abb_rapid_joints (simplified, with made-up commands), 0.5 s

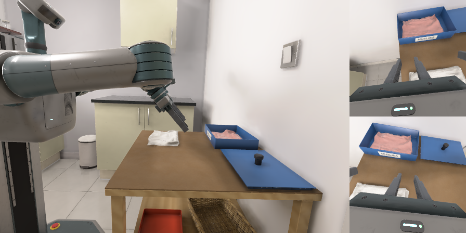R joints 98 4 -95 109 -123 94 -74, 615 97 86, 65 0 -76, -1 -100 -1, 44. L joints 119 59 -122 132 54 -64 82, 617 304 87, 65 -1 -76, -1 -100 0, 44. Torso joints 549. Base. Camera 553 -689 278, 2 98 -18, 100 -1 4
T_ROB_R: MoveAbsJ [98.0,3.8,-95.1,109.1,-123.2,94.3,-73.6], v10, fine, tool0;
T_ROB_R: g_MoveTo 44.5;
T_ROB_L: MoveAbsJ [119.0,59.3,-122.3,131.8,54.4,-64.1,82.4], v10, fine, tool0;
T_ROB_L: g_MoveTo 44.4;
Set_torso [549.0];
Set_base [0.0,0.0,0.0];

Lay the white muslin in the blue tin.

T_ROB_R: MoveAbsJ [96.3,2.4,-96.6,114.9,-123.9,97.6,-67.1], v100, fine, tool0;
T_ROB_L: MoveAbsJ [116.4,62.6,-122.7,138.9,49.4,-67.4,86.4], v150, fine, tool0;
Set_base [-0.2,0.0,0.0];
